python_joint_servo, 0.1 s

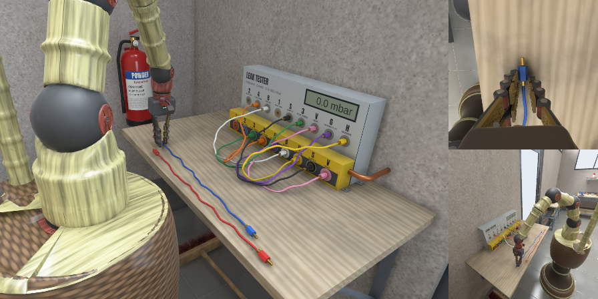R joints -37 25 34 86 9 30 -47, 506 383 23, 3 11 -99, 97 -24 0, 16. Torso joints 252. Base. Camera -174 -527 527, 68 59 -43, 66 -75 4
arm.servo_j([-0.644, 0.438, 0.593, 1.497, 0.150, 0.525, -0.813])
arm.gripper.move(0.016)
torso.move(0.252)
base.move(0.000, 0.000, 0.000)

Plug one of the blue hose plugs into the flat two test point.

arm.servo_j([-0.644, 0.417, 0.583, 1.505, 0.141, 0.546, -0.785])
arm.gripper.move(0.000)
